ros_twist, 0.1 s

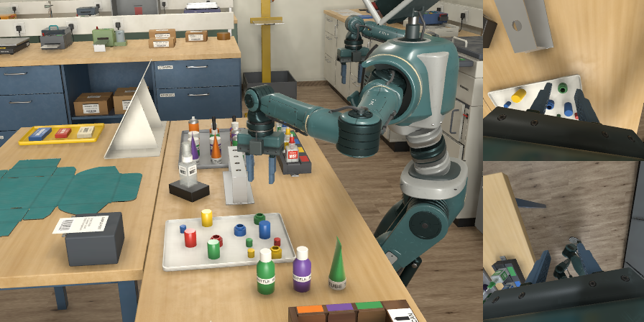R 308 -418 191, 0 0 -100, -82 -58 0, 52. L 303 418 113, 0 -1 -100, -99 -13 0, 44. Base. Camera -236 1572 650, 43 -83 -36, -89 -45 -2

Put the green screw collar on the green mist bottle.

right_twist: {linear: {x: 0.000, y: 0.000, z: 0.000}, angular: {x: 0.00, y: 0.00, z: 0.00}}
right_gripper: {position: 0.052}
left_twist: {linear: {x: -0.033, y: 0.121, z: -0.118}, angular: {x: -0.03, y: -0.05, z: 0.27}}
left_gripper: {position: 0.044}
cmd_vel: {linear: {x: 0.000, y: 0.000}, angular: {z: 0.00}}
